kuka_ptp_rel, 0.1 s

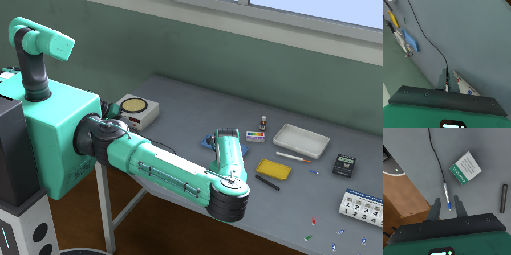R joints 92 98 -106 126 -98 79 -44, 368 -487 63, -1 0 -100, 95 -30 0, 34. L joints 64 40 -88 128 -151 56 -69, 503 13 65, 50 -55 -66, -2 76 -65, 6. Torso joints 569. Base. Camera -802 -993 1221, 71 39 -58, 49 -87 1

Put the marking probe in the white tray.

R: PTP_REL {A1 -0.48, A2 -0.11, A3 -0.36, A4 -0.25, A5 -0.39, A6 -0.74, A7 -0.06}
L: GRIP(0.4)
